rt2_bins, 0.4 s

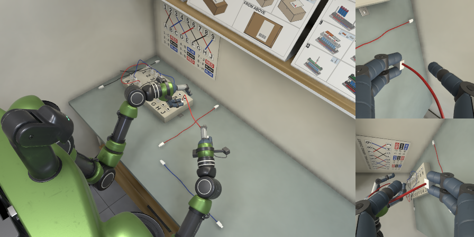R 589 50 236, 69 65 -32, -7 -38 -92, 37, tips 0 -28 146, 12 26 146, -12 26 146. L 659 255 232, 71 -18 -68, 61 -31 73, 40, tips 0 29 146, 12 -28 146, -12 -28 146. Base. Camera 5 -455 1218, 43 49 -76, 75 -66 0

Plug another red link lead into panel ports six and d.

0 153 176 129 167 153 91 181 128 128 128 128 128 128 128 128 128 159 186 130 121 114 152 175 128 128 128 128 128 128 128 128 128 128 128 128
